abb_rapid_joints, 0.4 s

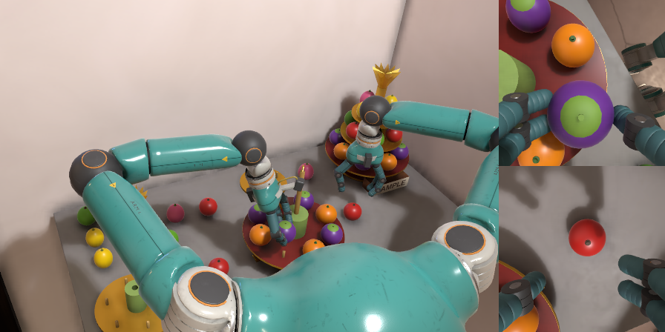R joints 115 80 -84 106 -78 84 -23, 504 -266 119, -1 0 -100, -29 -96 0, 59, tips 0 -39 146, 12 37 147, -12 38 146. L joints 118 56 -74 120 -70 67 -114, 371 -14 149, -15 -36 -92, -93 37 0, 45, tips 0 32 145, 12 -31 146, -12 -31 146. Torso joints 386. Base. Camera -392 331 967, 75 -25 -61, -27 -96 6
T_ROB_R: MoveAbsJ [114.9,80.5,-83.8,105.6,-78.1,84.1,-23.1], vmax, fine, tool0;
T_ROB_R: g_MoveTo 59.0;
T_ROB_R: Set_thumb [0.0,-38.6,145.5];
T_ROB_R: Set_index [11.5,37.5,146.7];
T_ROB_R: Set_middle [-11.5,37.6,146.4];
T_ROB_L: MoveAbsJ [117.7,56.2,-74.4,119.9,-70.2,67.4,-113.6], vmax, fine, tool0;
T_ROB_L: g_MoveTo 45.4;
T_ROB_L: Set_thumb [0.0,31.8,145.1];
T_ROB_L: Set_index [11.5,-30.9,146.5];
T_ROB_L: Set_middle [-11.5,-30.6,146.2];
Set_torso [386.2];
Set_base [0.0,0.0,0.0];

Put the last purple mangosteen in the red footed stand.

T_ROB_R: MoveAbsJ [111.7,80.0,-84.6,103.9,-80.6,81.1,-25.1], vmax, fine, tool0;
T_ROB_R: g_MoveTo 59.3;
T_ROB_R: Set_thumb [0.0,-38.0,145.5];
T_ROB_R: Set_index [11.5,37.8,146.8];
T_ROB_R: Set_middle [-11.5,37.5,146.4];
T_ROB_L: MoveAbsJ [117.8,55.3,-74.3,119.4,-70.5,67.2,-113.4], vmax, fine, tool0;
T_ROB_L: g_MoveTo 30.2;
T_ROB_L: Set_thumb [0.0,19.7,142.1];
T_ROB_L: Set_index [11.5,-21.8,144.5];
T_ROB_L: Set_middle [-11.5,-21.6,144.3];
